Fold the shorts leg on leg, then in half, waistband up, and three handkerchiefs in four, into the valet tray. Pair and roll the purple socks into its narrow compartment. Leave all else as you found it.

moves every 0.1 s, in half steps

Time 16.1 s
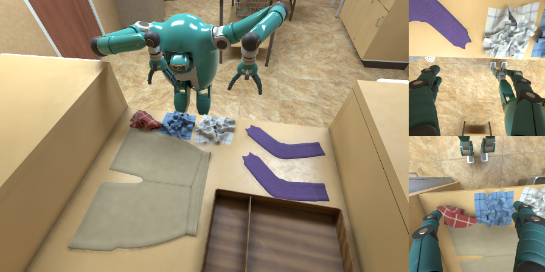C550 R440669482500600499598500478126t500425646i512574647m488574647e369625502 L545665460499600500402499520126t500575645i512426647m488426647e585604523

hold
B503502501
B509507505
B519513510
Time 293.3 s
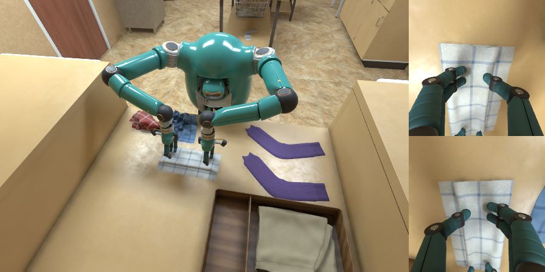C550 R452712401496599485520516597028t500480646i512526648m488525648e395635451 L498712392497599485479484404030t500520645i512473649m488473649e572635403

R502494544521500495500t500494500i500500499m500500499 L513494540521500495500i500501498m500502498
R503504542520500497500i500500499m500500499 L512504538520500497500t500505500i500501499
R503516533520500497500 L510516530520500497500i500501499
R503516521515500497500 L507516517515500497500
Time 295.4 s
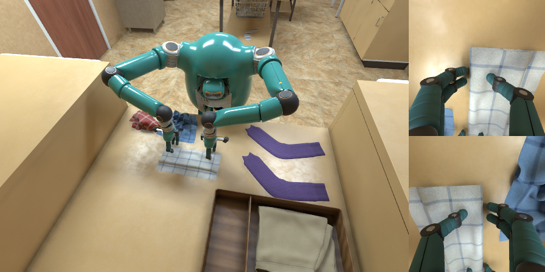C550 R453715412500600501521499598034t500474646i512525647m488525647e394636452 L501716403500600501479501402034t500526646i512475646m488474647e574638403

R500512500 L501512503
L502508501
L500504500
Rt500499500
hold
R500502500 Lm500501500
R500504500 L500504500
L500506500
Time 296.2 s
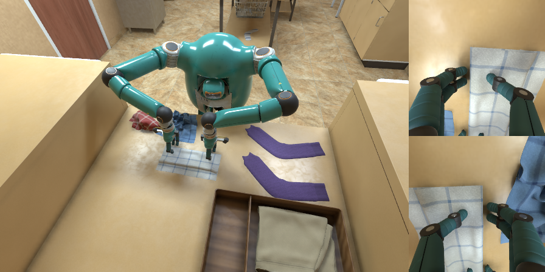C550 R453717412500600501521499598034t500474645i512525647m488525647e394637452 L501717403500600501479501402034t500526645i512475646m488475647e574639403

R500506500
hold
L500508500
Rt500498501
L500506500
R500506500 L500506500501500498500
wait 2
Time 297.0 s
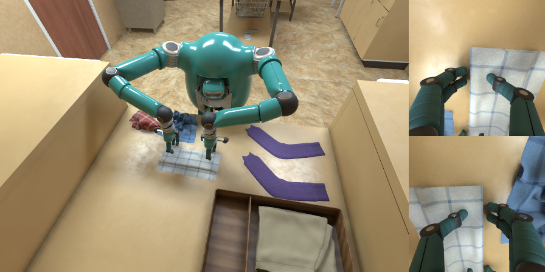C550 R453717412500600501521499598033t500474645i512525647m488525647e394637452 L501717403500600501478501402034t500526645i512475646m488475646e574639403

hold
Rt500499501i500499500m500499500
Rt500503499i500496499m500496499 Lt500493498i500504499m500505499
R500506500504500500500t500503501i500496500m500496500 L501506498503498499500t500486496i500510498m500510498
Rt500505499i500496499m500496499 Lt500479492i500516495m500516495
Rt500511497i500492498m500492498 Lt500481492i500516495m500517495
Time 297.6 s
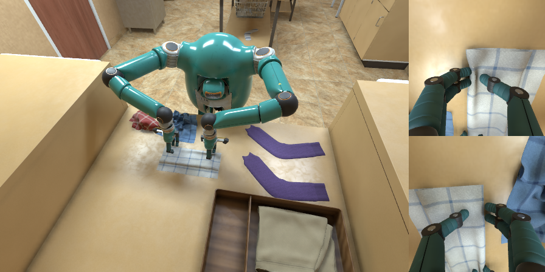C550 R454717412500600502521498598026t500478645i512521646m488521646e394637452 L501718403501600502479502402007t500510640i512486643m488486643e574640403

R500506504503498499500t500501500i500499500m500499500 L500502500t500486495i500513496m500514496
Rt500505499i500495499m500495499 L500502500t500494499i500507499m500507499
R499504502503500499500t500512496i500490497m500490497 L500506500503500499500t500499502i500503501
R500506500504500500500t500519492i500484494m500484494 L500508500t500500502i500502501m500503500
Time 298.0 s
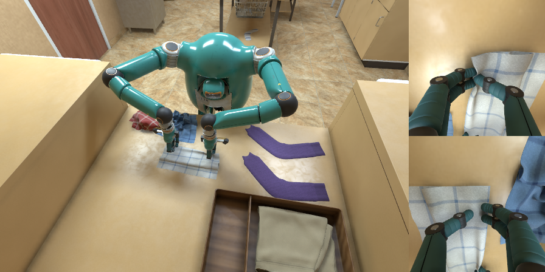C550 R454717413500600503521497598006t500489641i512513644m488512644e394638452 L501718403501600503480503402000t500504639i512492643m488492643e573640403

Rt500517493i500486495m500486495 L500510500t500502502i500501501m500501501
R498504499503500499500i500490497m500490497 Lt500501502
R498506499t500505499m500493499 L500508500503500499500m500501501
R498506499t500506499i500494499 Lt500498500i500502500m500503500
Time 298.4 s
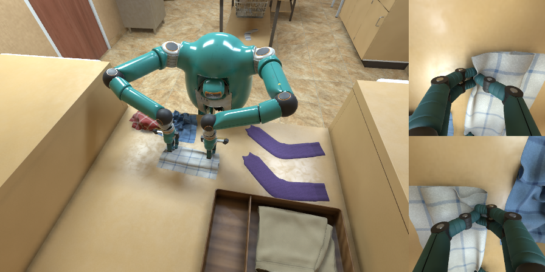C550 R454718413501600505520495598000t500498639i512503641m488503641e395638452 L501718403501600504480504402000t500505641i512492644m488492644e573640403

R498506499m500494499 L500508500t500495499i500505499m500506499
R498504499503500499500t500507497i500494499m500494499 Lt500492496i500508497m500508497
R498506499t500507497 L500506500503500499500t500488495i500511496m500511496
R500502500500500500500t500492505i500507504m500506504 L499500497500500500500m500511496
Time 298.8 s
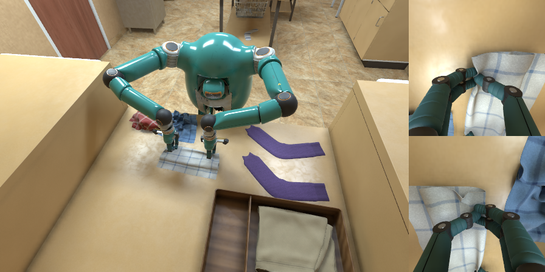C550 R454718413501600506520494598000t500498640i512503642m488502642e395639451 L501718403501600505479505402000t500504641i512493644m488493644e573640403

R498502499497500501500t500499502i500501502m500501502
Rt500508497i500495498m500495498 L500502500t500488494i500511495m500512495
Rt500511495i500492497m500492497 Li500512495m500513495
R500504500i500492497m500491497
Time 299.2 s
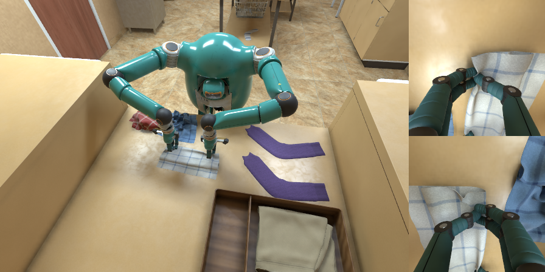C550 R454718413501600504520496598000t500499641i512503643m488502643e395638452 L501717403501600504479504402000t500504642i512493644m488493645e573640402

Rt500490505i500508504m500509504 Lt500491495i500509496m500510496
R500500500i500510504m500511504 Lt500493497i500507497m500508497
R499496502499500502500t500490504i500512504m500513504 Lt500495498i500505498m500506498
R499494502497500501500t500492502i500511503m500512503 Lt500497500i500504499m500505499
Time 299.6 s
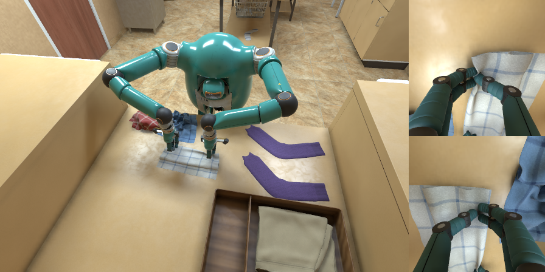C550 R454717413500600504520496598003t500491645i512512647m488511647e395638452 L501717403501600504479504402000t500505642i512493645m488493645e573640403

R498492499t500492501i500508502m500510502 Lt500498500i500503499m500504499
R500492500497502501500t500495501i500502501m500505501 Lt500499500i500502499m500503499
R500492500t500494500i500502499m500503499 L500504500t500500501i500502500m500502500
R500492500497500501500t500496500m500500499 Lt500502501i500501500m500501500
